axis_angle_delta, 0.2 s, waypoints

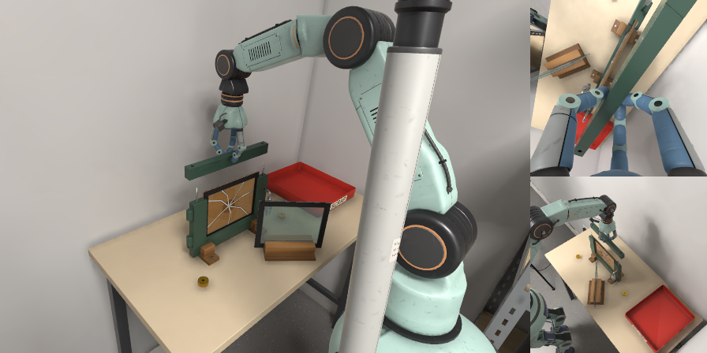R 518 155 1055, 0 0 -100, 95 30 0, 15, tips 0 -24 148, 7 8 143, -9 8 143. Base. Camera -271 521 1450, 75 -47 -46, -48 -87 11

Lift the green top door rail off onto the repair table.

position: 4.5 1.5 0.4; rotation: -0.18 0.97 -0.17 0.1; gripper: 0.3; thumb: 0.0 2.3 -1.1; index: 0.3 -1.3 -0.2; middle: -0.3 -1.2 -0.2
base: 0.0 0.0 0.0
